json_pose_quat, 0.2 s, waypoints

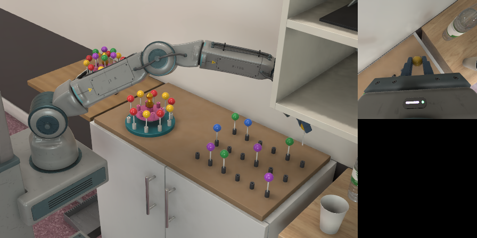R 605 -560 177, 38 -22 -90, -50 -87 0, 26. Base. Camera -565 -1136 976, 61 58 -53, 69 -72 1
{"arm": {"position": [0.605, -0.560, 0.177], "rotation": [0.059, 0.941, -0.252, 0.219], "gripper": 0.026}, "base": [0.000, 0.000, 0.000]}

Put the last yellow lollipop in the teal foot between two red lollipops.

{"arm": {"position": [0.589, -0.518, 0.212], "rotation": [0.037, 0.958, -0.174, 0.224], "gripper": 0.021}}
